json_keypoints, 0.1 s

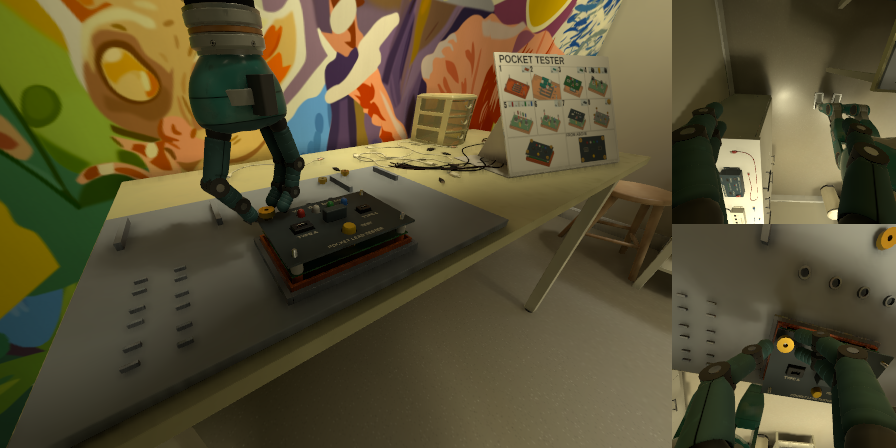R 442 -106 79, 2 -4 -100, 32 -95 4, 23, tips 0 -21 146, 12 19 147, -12 19 147. L 338 506 386, 0 0 -100, 0 -100 0, 126, tips 0 75 145, 12 -74 147, -12 -74 147. Base. Head -31 31. Camera 174 -47 206, 73 -44 -51, -52 -86 0
{"right": {"points": [440.2, -101.5, 198.6, 435.1, -86.1, 77.8, 449.0, -126.5, 79.6], "thumb": [0.0, -20.5, 145.9], "index": [11.5, 19.3, 147.0], "middle": [-11.5, 19.3, 147.0]}, "left": {"points": [337.8, 506.0, 506.2, 337.8, 433.0, 386.2, 337.7, 579.1, 386.2], "thumb": [0.0, 75.1, 145.4], "index": [11.5, -74.1, 146.5], "middle": [-11.5, -74.1, 146.5]}, "base": [0.0, 0.0, 0.000], "head": [-0.544, 0.540]}

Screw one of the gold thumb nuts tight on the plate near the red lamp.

{"right": {"points": [437.4, -104.0, 198.6, 425.4, -93.0, 77.8, 457.1, -121.4, 79.6], "thumb": [0.0, -19.8, 145.9], "index": [11.5, 20.3, 147.0], "middle": [-11.5, 18.8, 147.0]}, "left": {"points": [337.7, 506.2, 506.3, 337.7, 433.1, 386.3, 337.6, 579.2, 386.3]}, "base": [0.0, -0.1, 0.000], "head": [-0.542, 0.540]}
